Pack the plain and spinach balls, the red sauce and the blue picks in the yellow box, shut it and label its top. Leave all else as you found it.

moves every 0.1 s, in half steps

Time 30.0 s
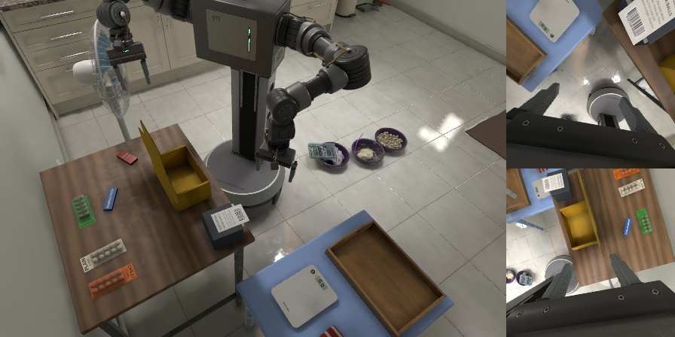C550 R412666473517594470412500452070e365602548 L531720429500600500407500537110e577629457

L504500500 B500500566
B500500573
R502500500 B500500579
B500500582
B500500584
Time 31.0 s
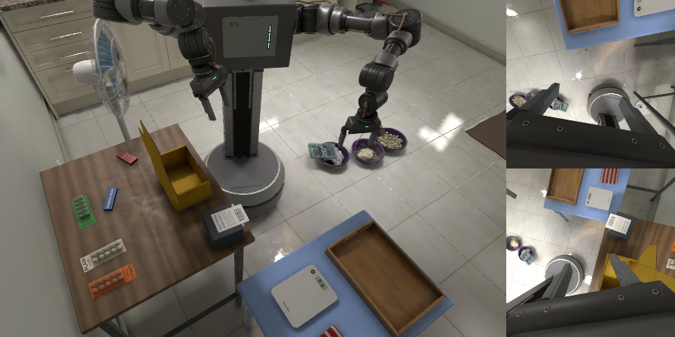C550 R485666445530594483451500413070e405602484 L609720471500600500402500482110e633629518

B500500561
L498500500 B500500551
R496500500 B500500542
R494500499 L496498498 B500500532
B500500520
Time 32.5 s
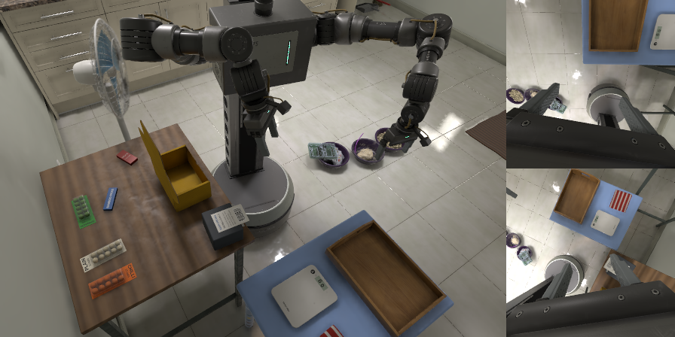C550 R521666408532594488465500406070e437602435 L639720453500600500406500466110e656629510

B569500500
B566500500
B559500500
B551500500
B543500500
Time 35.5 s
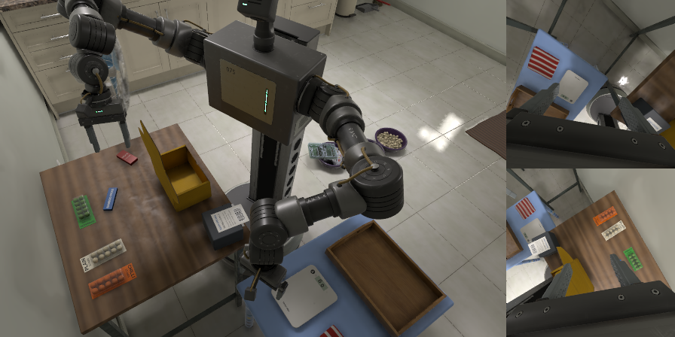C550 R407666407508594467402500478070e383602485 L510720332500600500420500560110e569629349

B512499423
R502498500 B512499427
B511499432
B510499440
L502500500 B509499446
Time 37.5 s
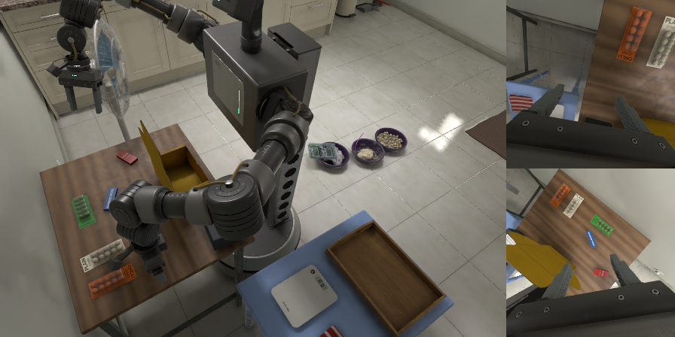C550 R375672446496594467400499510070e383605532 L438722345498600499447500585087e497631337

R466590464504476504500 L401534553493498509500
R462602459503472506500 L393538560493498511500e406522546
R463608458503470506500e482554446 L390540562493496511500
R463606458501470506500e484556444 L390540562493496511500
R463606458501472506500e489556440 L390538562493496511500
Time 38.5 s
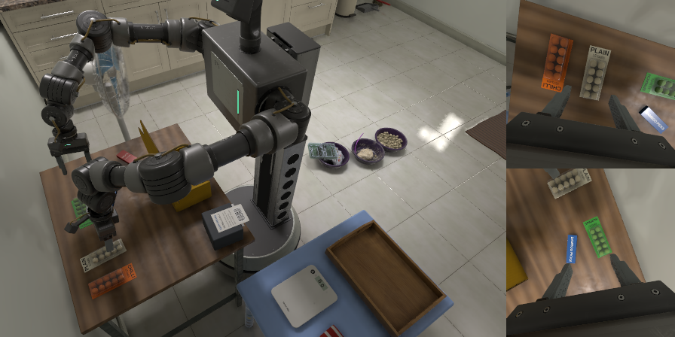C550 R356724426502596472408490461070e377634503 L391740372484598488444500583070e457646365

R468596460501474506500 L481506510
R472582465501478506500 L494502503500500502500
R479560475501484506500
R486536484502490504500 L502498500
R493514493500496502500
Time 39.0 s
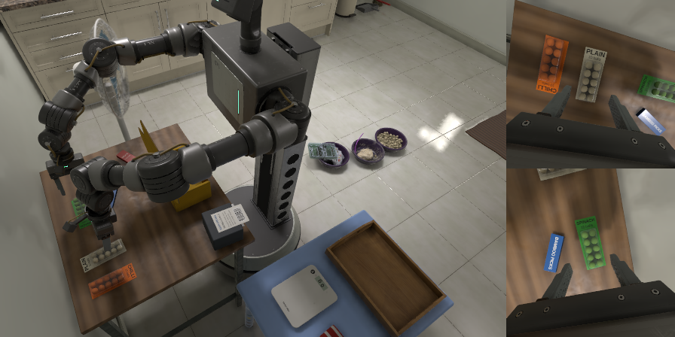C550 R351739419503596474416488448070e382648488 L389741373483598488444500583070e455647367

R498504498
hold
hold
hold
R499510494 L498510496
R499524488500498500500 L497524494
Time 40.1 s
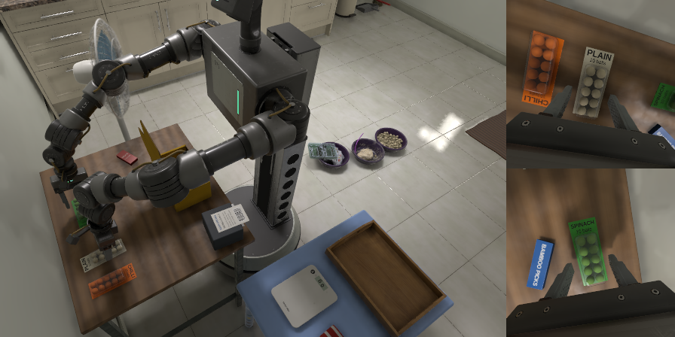C550 R351754414503596474416488447065e389663478 L387755370483598488443500582067e453659371

R503534490500500500497 L494532499
R500516496 L498514498500500502497
R500506498500500502497 L500506500
L500498500500500502497
R500498500500500500497 L500498500500500500500
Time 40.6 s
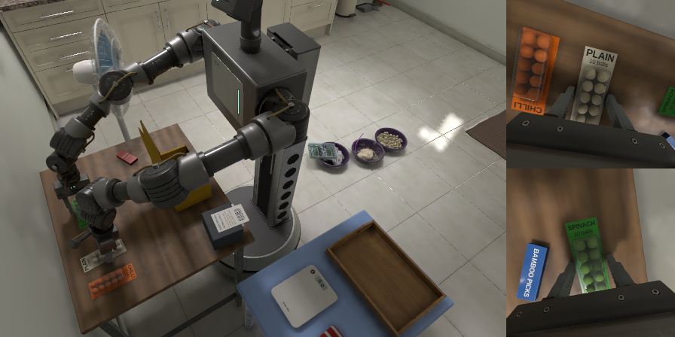C550 R351759413503596473416488447059e392668475 L386760370483598488443500582058e452663373

L500498500500500500497
R500500500500500500497
L500500500500500500497
R500500500500500500497
L500500500500500500497
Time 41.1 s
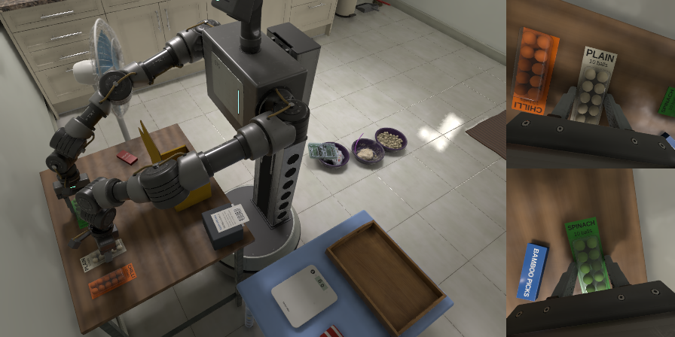C550 R351759413503596474416488447050e392668475 L386760370483598488443500582052e452663373

R500500500500500500497
L500500500500500500497
R500500500500500500497
L500500500500500500497
R502500500500500500497
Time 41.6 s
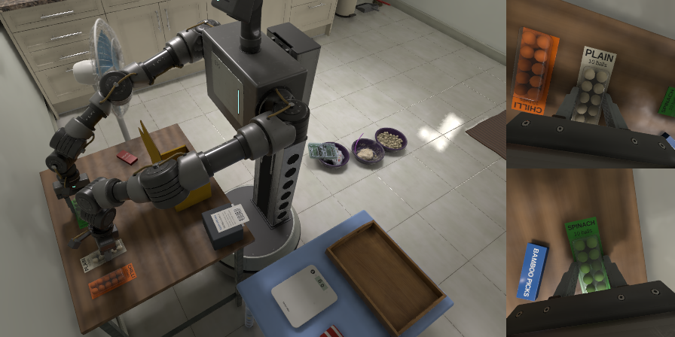C550 R351759413503596474416488447045e392668475 L386760370483598488443500582044e452663373

L500500500500500500497
R500500502500500500497
L500500500500500500497
hold
hold
R500498500 L500498500500500500497
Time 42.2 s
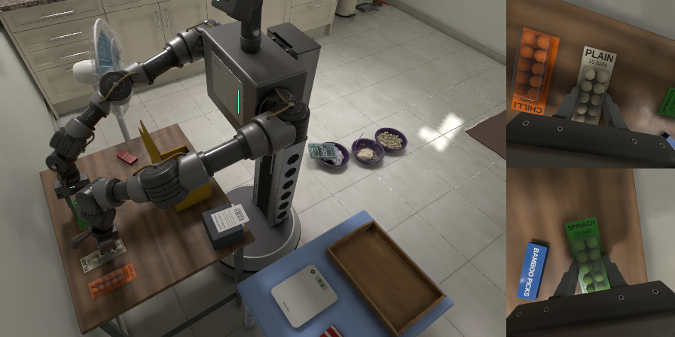C550 R351759413503596474416488447045e392668475 L386760370483598488443500582043e452663373

R500492500e498494502 L500492500e498490502
R500480500e500482502 L500480500e498478502
R500466500e500468500 L500466500e500466502
R502454500e498454502 L502454502e500458498
R502448500e493448505 L502448502e502454496
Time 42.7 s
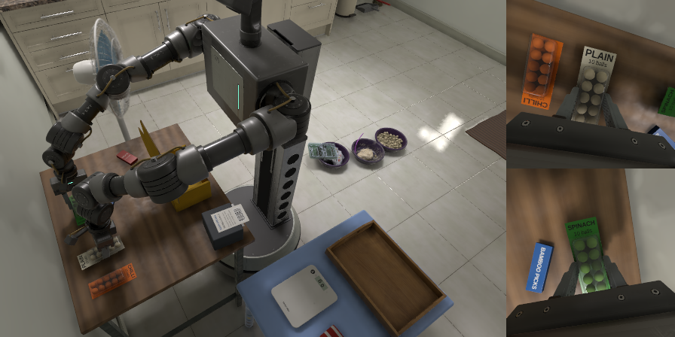C550 R351752413503596474416488447045e392662475 L386753370483598488443500582043e452657373

R500454500e496456504 L502456500e500458498
R500462500e500464502 L500464500e500464500
R502468500e502468500 L502468500e500468502
R500464500e500464500 L500462500e500464502
R500460500e500462500 L502460500e500462500
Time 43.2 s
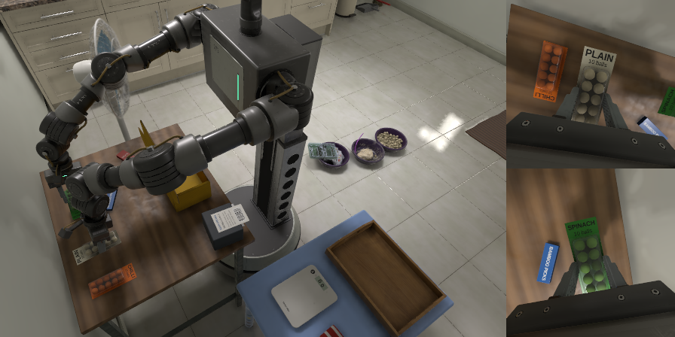C550 R351743413503596474416488447045e391652476 L386744370483598488443500582043e452647372

R502460500e500462502 L502462500e500462500
R502464500e500464500 L500464500e500464502
R500462500e500462502 L500462500e500462502
R500464500500500500497e500466500 L500464500e500466502
R500462500e500464500 L500464500e500466500
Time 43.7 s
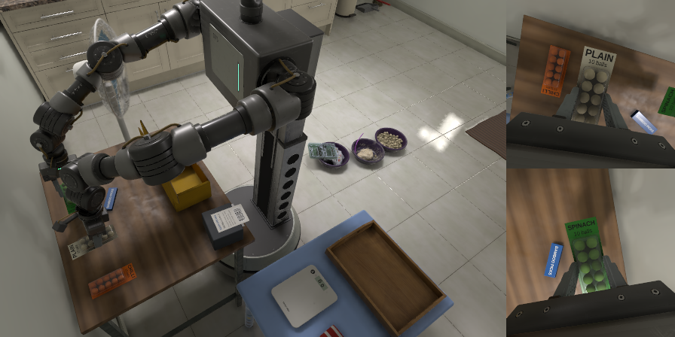C550 R351733413503596474416488447045e391643476 L386734370483598488443500582043e452638372

R500464502e500464500 L500462500e500464500
R500464500e500464500 L500462500e500462502
R500464500e500466500 L502464500e500464502
R502464500e500466500 L502464500e500466500
R500464500e500464500 L500464500e500464500
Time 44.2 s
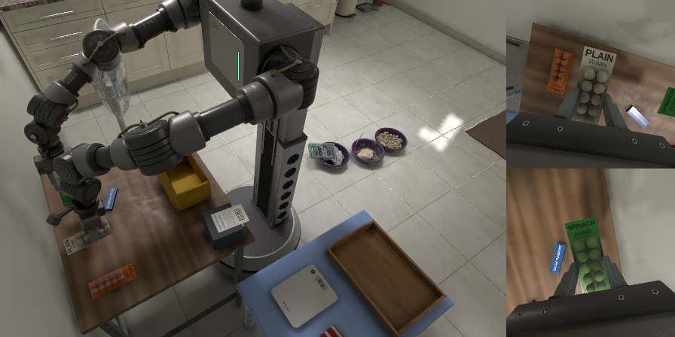C550 R351724413503596473416488447045e391634476 L386725370483598488443500582043e452629372

R500466500e500466500 L500466500e500466502
R500472500e504472498 L500472500e500472504
Re506484497 Le500482504
R502496500 L502496502
R500500500
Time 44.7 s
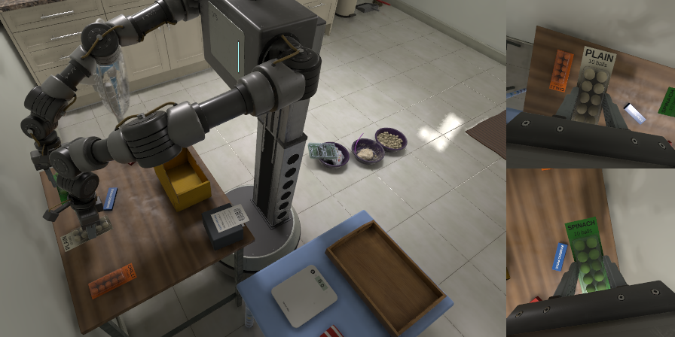C550 R351720413503596474416488447045e392629475 L386721370483598488443500582043e452623373

hold
hold
hold
B497500500
L500498500 B486500500
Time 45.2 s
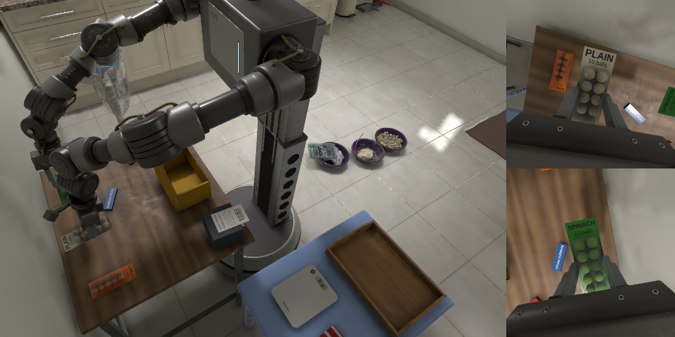C550 R351720413503596474416488447045e392629475 L386721370483598489443500582043e452623373

B471500500
B459500500
B459500499
B470500499
hold
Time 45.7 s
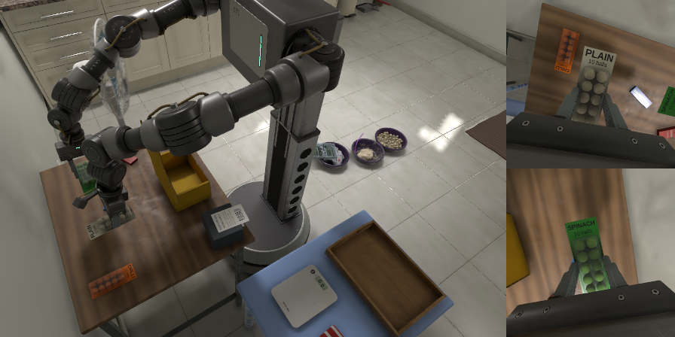C550 R368717423502596473416487447045e406628484 L403718380482598488443500582043e467623381

hold
hold
hold
hold
hold
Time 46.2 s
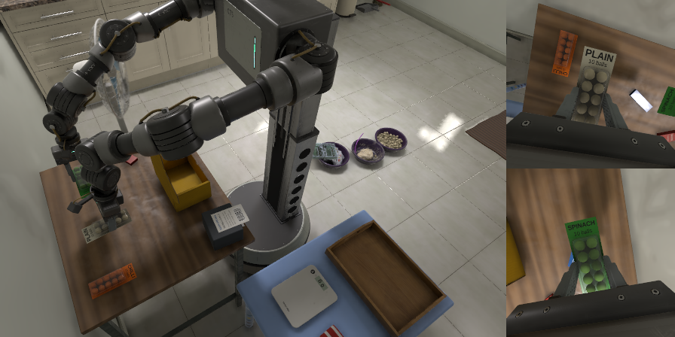C550 R364721420504596474416489447045e406628484 L398722378484598489443500582043e467623382

hold
hold
hold
hold
hold
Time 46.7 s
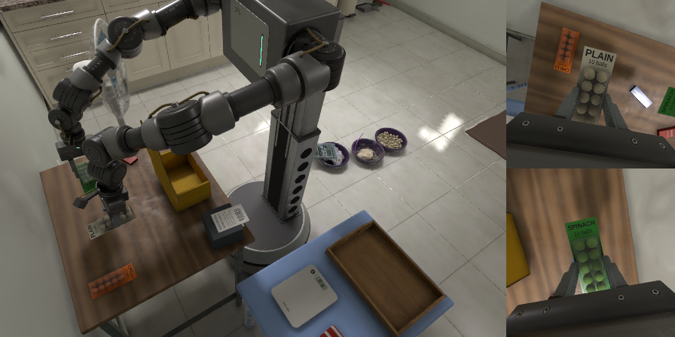C550 R366719422503596474416488447045e407629484 L401720379483598488443500582043e467623382

R497498508
R509478529
R515456560500500500500
R519446583
R517440599
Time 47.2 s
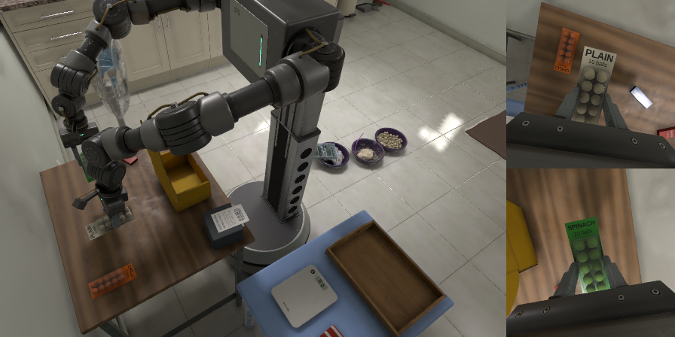C550 R369712433503596474416488447045e396619498 L401720379483598488443500582043e467623382

R520436607
R524432611e457424630
R529428614502500496500e472428622
R537432617
R547442614
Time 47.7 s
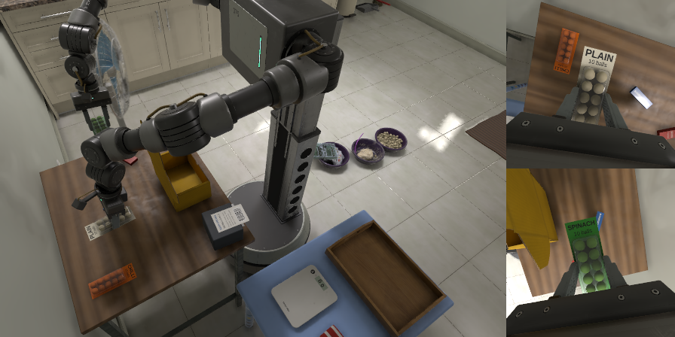C550 R375696460504597474416489447045e387602529 L401720379483598488443500582043e467623382

R562454610
R577470603502500496500
R594484593e506482589
R606498580e506492569
R616514563502500496500e503506541
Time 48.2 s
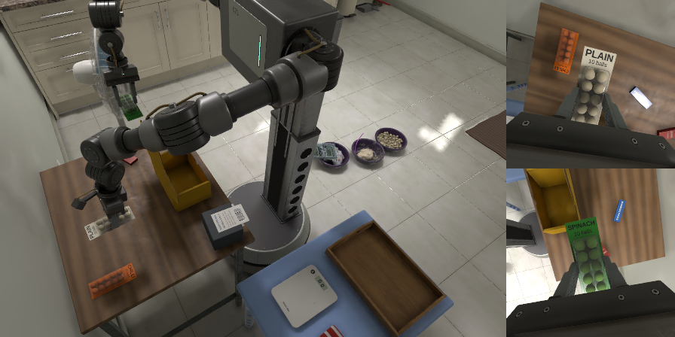C550 R397691483505597475416490447045e387596554 L401720379483598488443500582043e467623382

R618534542e497522508
R612558509e491542459
R597574477e487558418
R579586447502500496500e490572392
R566590429e497578383
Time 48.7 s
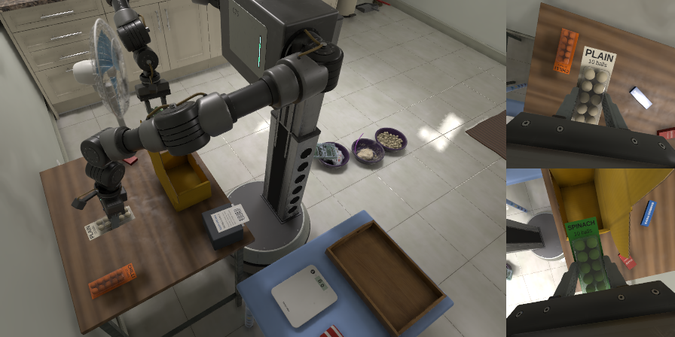C550 R421707480507597476416493447045e385607543 L401720379483598488443500582043e467623382

R557592422e505580386
R553588420e516580391
R552588415e526582392
R549574407e536570393
R545556404e542552398
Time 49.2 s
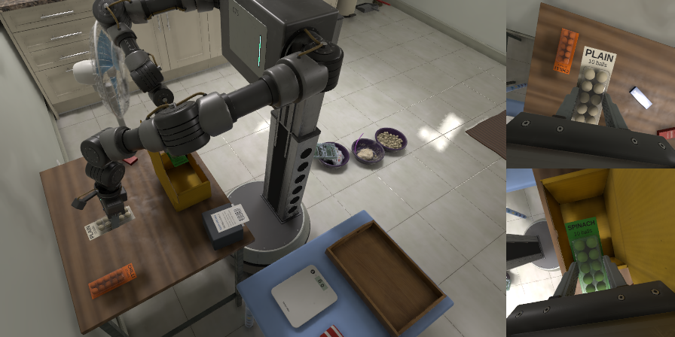C550 R433728459507597477416494447045e390627515 L401720379483598488443500582043e467623382

R541540408e542540410
R528522429e534522433
R517512454
R506504479
R503502494
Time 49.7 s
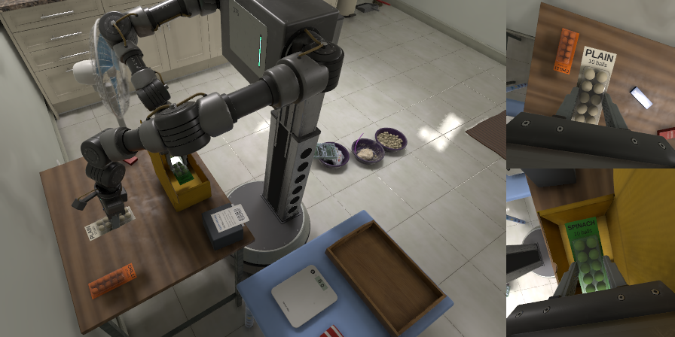C550 R439733445507597476416493447045e397633500 L401720379483598488443500582043e467623382

hold
hold
R500498500500500498500
hold
hold
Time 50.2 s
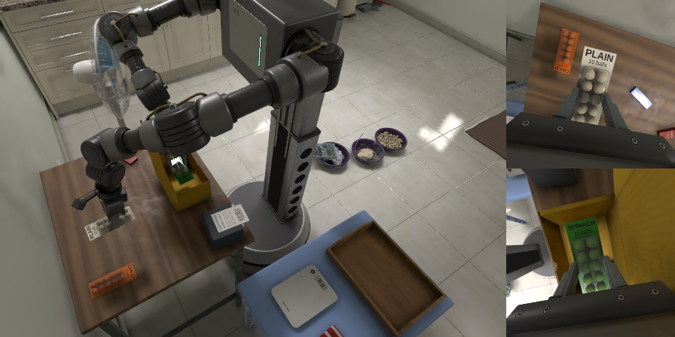C550 R439733445508597476415494447045e397633501 L401720379483598488443500582043e467623382

hold
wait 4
R502510502
R502524502500500502500
R504548504
R504564502498500502500
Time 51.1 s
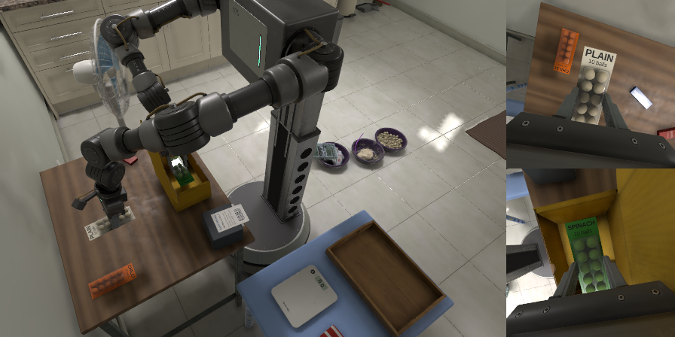C550 R439737446507597476415493447045e398636501 L401720379483598488443500582043e467623382

R502576504e518556502
R500576502
R500564500
R502552500
R502534500
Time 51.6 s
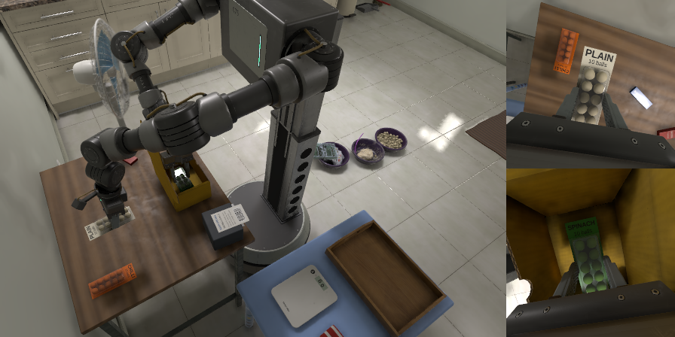C550 R439754446507597476416493447045e402649501 L401720379483598488443500582043e467623382

R500524500500500500517
R500512500
hold
hold
hold
hold
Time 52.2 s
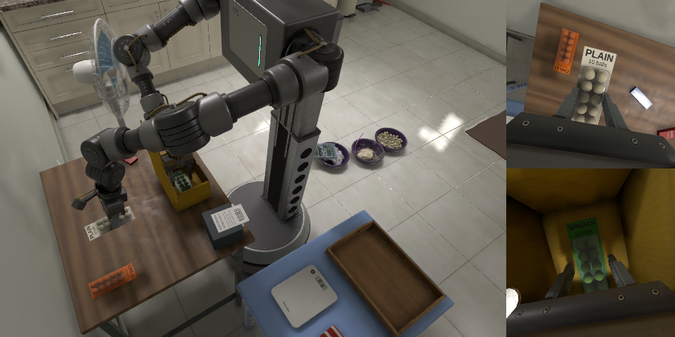C550 R439757446507597476416493447062e403651502 L401720379483598488443500582043e467623382

R502486500 L512490499500504500500
R502466500 L526476499500512500500
R504434500e481450494 L549454495500522500500
R504406504500500502504e474430495 L571438496500532500500
R498388516e467414504 L589422494500540500500
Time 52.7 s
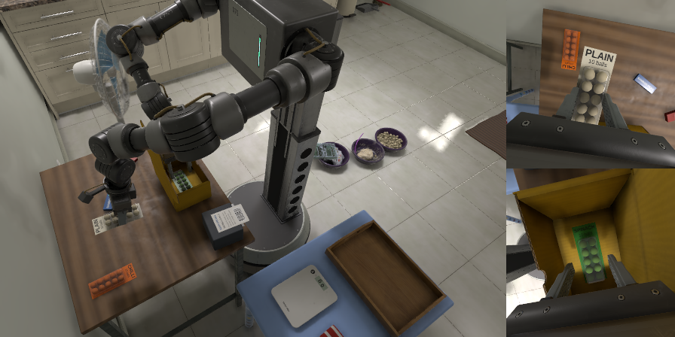C550 R440743447506597475416492447066e400643501 L411711378481598491457500590043e474615371

R486386533502498500500 L601414495500546500500
R463410564504494500500 L606416502500548500500
R440434590506492501500 L609422512502550498500e594426436
R425454608506490501500 L616438525500550498500
R423458610506490501500e460446618 L620452540500552498500
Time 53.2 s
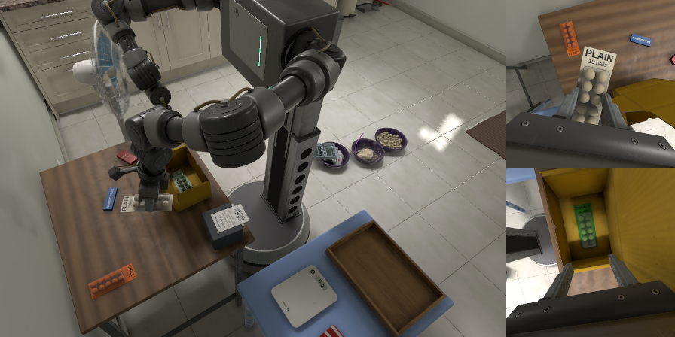C550 R428724465507598479419493442066e389625516 L438693380479598499497500600043e496597353

R425460610506490501500e470448621 L623474554500552498500
R424458602506490503500e479442616 L620490564500550498500
R413462591508490503500e488446605 L612512577500552498500
R398464569508488503500e496462590 L595530589500554498500
R382474531510484503500 L563554602500556498500
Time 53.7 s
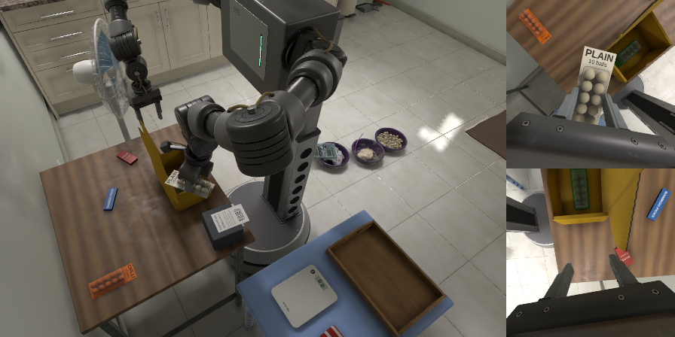C550 R406714487507599485425495434066e385612544 L465694398480598508541501591043e507595347

R374484492509482505500 L526572604500554498500
R376498456511480505500 L489588599502552498500
R384512437511480507500 L466594589502546498500
R410550443511478507500 L454594583502542500500
R434586462511478509500 L450592583500540500500e417578571
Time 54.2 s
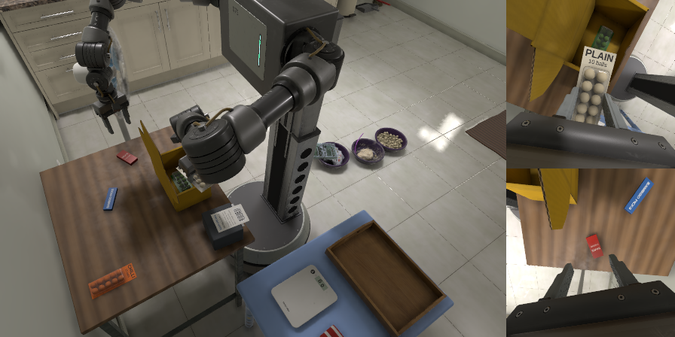C550 R379719477504600495438499422066e385612533 L460716421486598516574500567043e487614358

R465610488509480509500 L446586588500536500500e421570580
R488608503507484509500e515584459 L440576590500528502500e426560588
R499586508503488506500e512572481 L436558589500518502500e436554585
R504556504502492504500 L436540581e447540580
R502526500 L451524561500502500500
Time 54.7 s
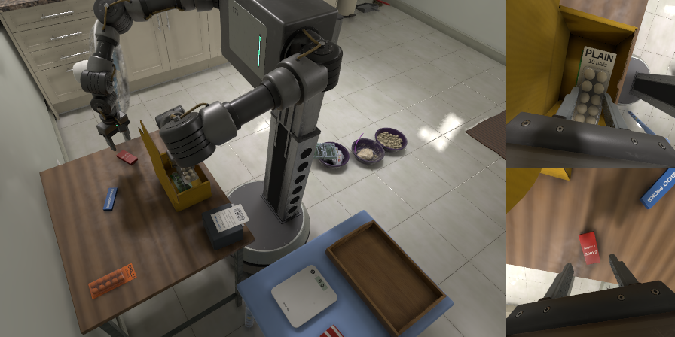C550 R376740477500600500447500415066e388628522 L445732442489598517585500553043e470629379

L468514537
L484504516
hold
hold
L502500500
hold
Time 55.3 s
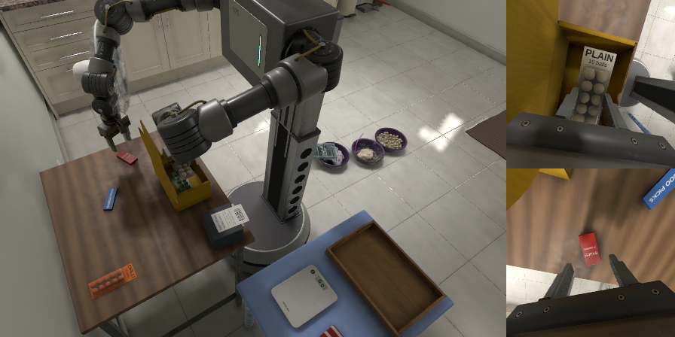C550 R376740477500600500447499415066e389629522 L442733446489598518585500553043e467631384

R502506500 L500508500
R502516500502500500500 L500520498
R502538500 L500542498
R500562500 L498566496
R500576500500500498497 L498578496e508554515
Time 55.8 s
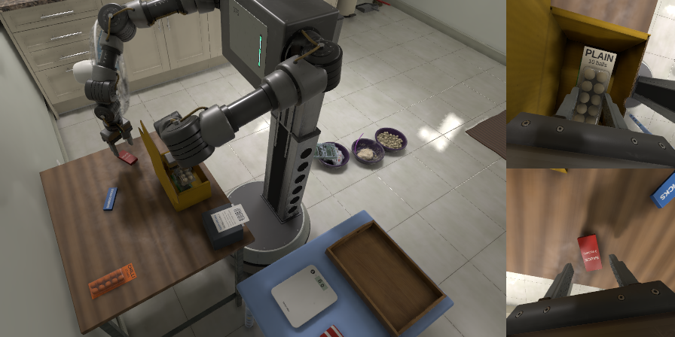C550 R376749477500600501447500415066e390635520 L442743445489598518585500553043e468637385

R498572502 L498572498e506546517
R500556500 L498554500500500502500
R502540502500500502497 L500538502
R502522498500502502497 L502522500
R500510500
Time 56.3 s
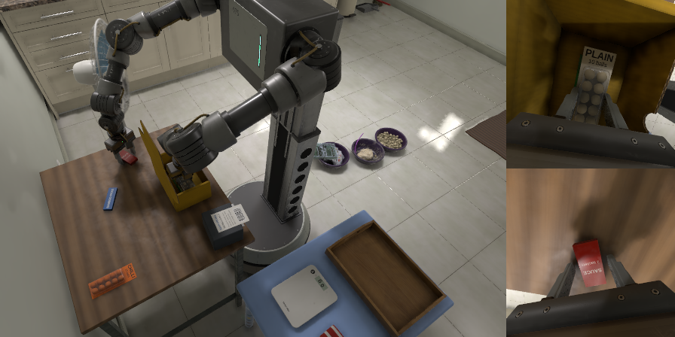C550 R376760478500600501447501415060e395645516 L442753445489598518585500553043e469646389

R500502500500500500497
hold
R500500500500500500497 L500500500500500500519
hold
R500500500500500500497
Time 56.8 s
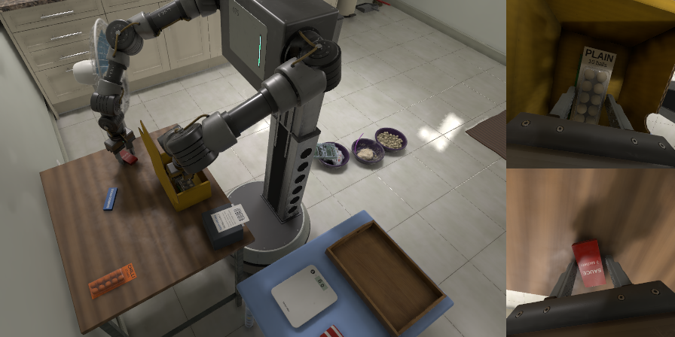C550 R376760478500600501447501415051e395645516 L442754445489598518585500553061e469646389

R502500500
R502500500500500500497
hold
R500500500500500500497
hold
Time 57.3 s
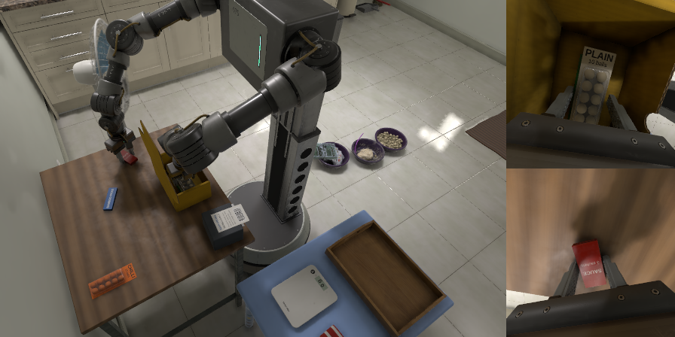C550 R376760478500600501447501415045e395645516 L442754445489598518585500553062e469646389

R500498500500500500497
hold
R500498500500500500497
hold
R500500500500500500497
hold
R500500500500500500497
R500500500500500500497
hold
R500500500500500500497
hold
R500498500 L500498500
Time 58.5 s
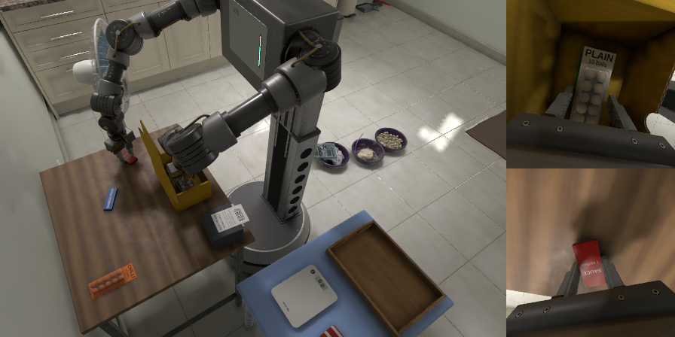C550 R376760478500600501447501415039e395645516 L442754445489598518585500553062e469646389

R500486500 L500486502
R500468500 L502470502
R500436498 L504440502
R503408494500502500500 L506414501500500500497
R510386485500506500500 L512398485506498505500e505424452
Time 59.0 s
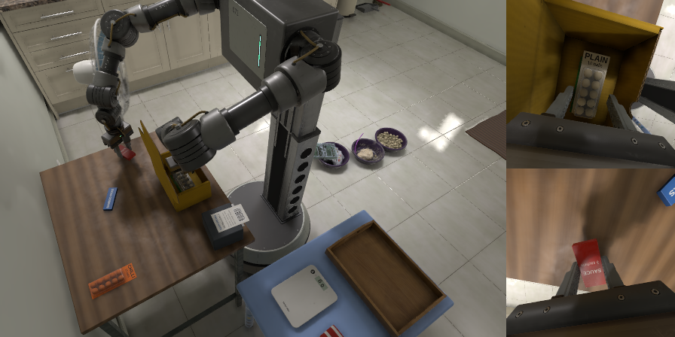C550 R376749477500600501446501416039e391637519 L442743445488598517585500553060e468639386

R515376474500510500500 L522396462511494507497
R518372466500512500500 L534416429517492512500
R521372460500514498500 L541436406522488517497
R525372461500514498500 L545450390526486521500
R534374468500516498500 L547452389528486521497e678490365
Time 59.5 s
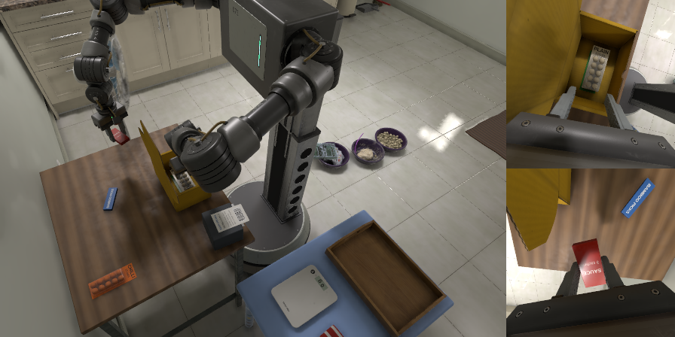C550 R380718469500600500438500421039e387617521 L450724429476592530580502560054e488628358

R556386488500516500500e499426508 L547452391528486523500e688488390
R579406515500518500500e498438522 L544450394528486523497
R598442541500518500500e496462532 L544450396526486521500
R609476555500518498500 L538452398526488521497
R615510551500516498500 L503466416526488521500
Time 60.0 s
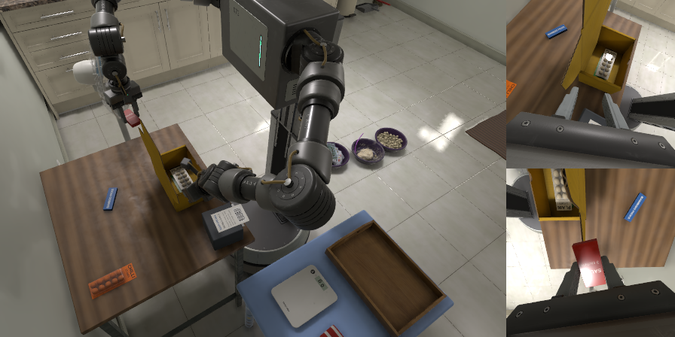C550 R397699472499600500428499430039e387605527 L460713405458579544573501568045e533624338

R619534536500516498500 L467484436526486523500
R606562504500516498500 L451498466518490516500
R591582474500516498500 L458506483511494511500
R580594451500514498500e529580407 L472504495
R571596438500512498500e539580404
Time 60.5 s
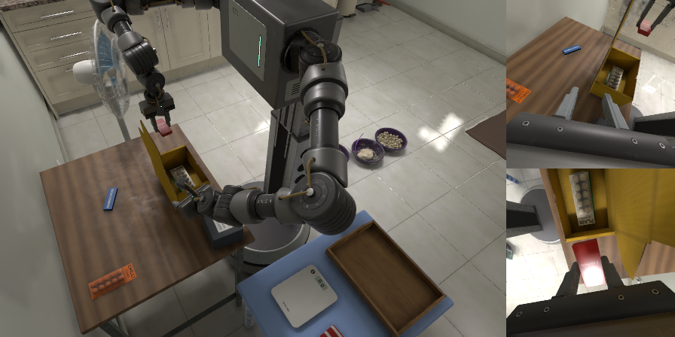C550 R424714472500600500419500442039e389619514 L452710393443564552567500574045e540629338

R567590427500510498500
R564580419500508500500
R554558412
R546542413
R532524431498502500500
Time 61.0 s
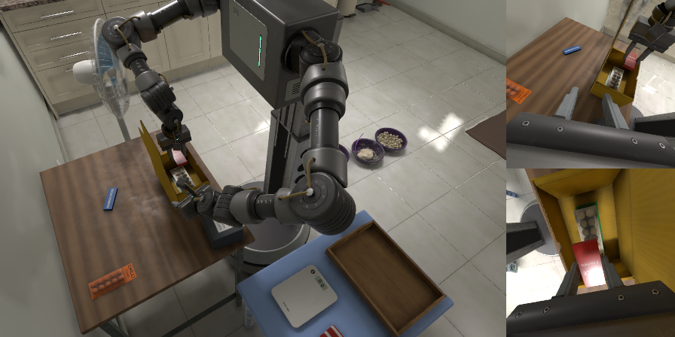C550 R438731454500600500416500446039e402635492 L452710393443564551567500574045e540629338

R523514456
R510504479
hold
hold
hold
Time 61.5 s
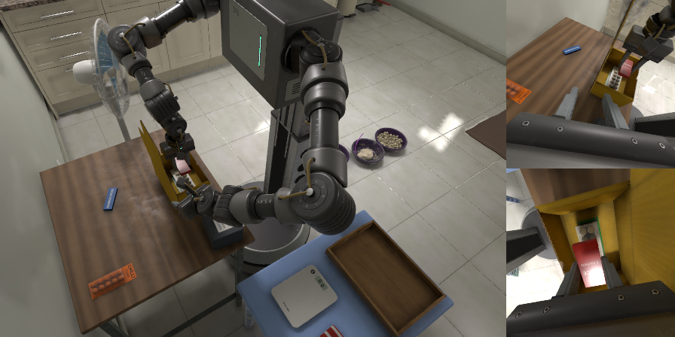C550 R442733446500600499415500447039e406637487 L452710393443564551567500574045e540629338

hold
hold
hold
L502498502
hold
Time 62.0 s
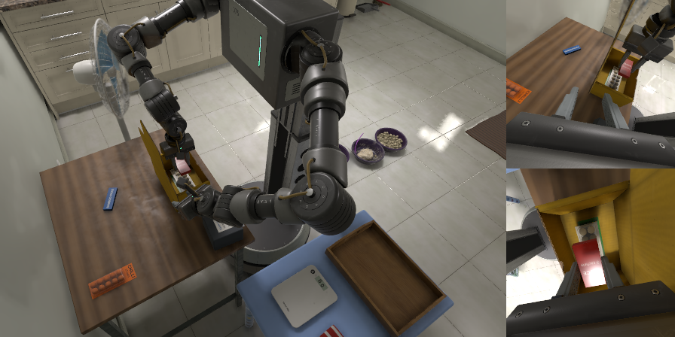C550 R442733446500600499415500447039e406637488 L453710393443564551567500574045e540629338

hold
hold
R500510500
R498522500
R498542500502498500500e513522493
R496556500
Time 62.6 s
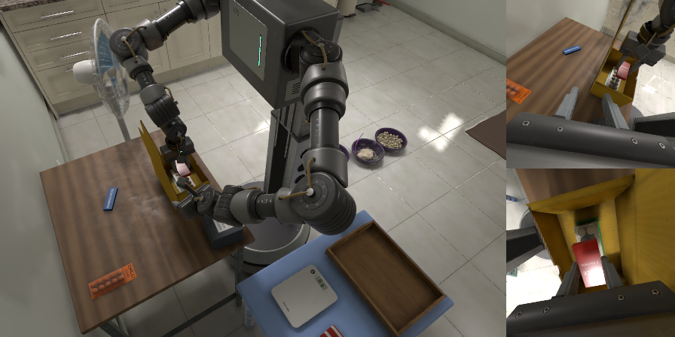C550 R441739446500600500416500446039e407639487 L453710394443564551567500574045e540628338

R498558500
R498548500
R500534500
R500524500500500502519
R500514502
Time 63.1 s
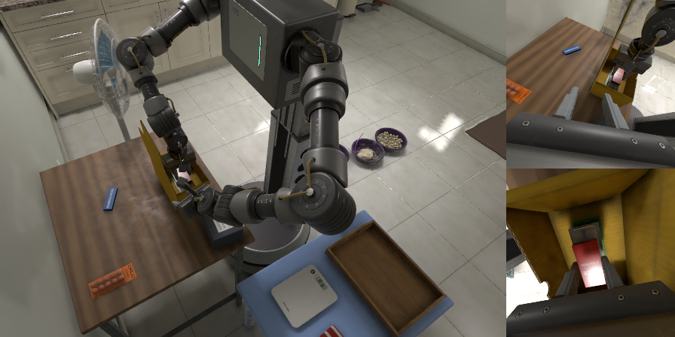C550 R441749446500600501416500446039e410646487 L453710394443564551567500574045e540628338

hold
hold
hold
hold
hold
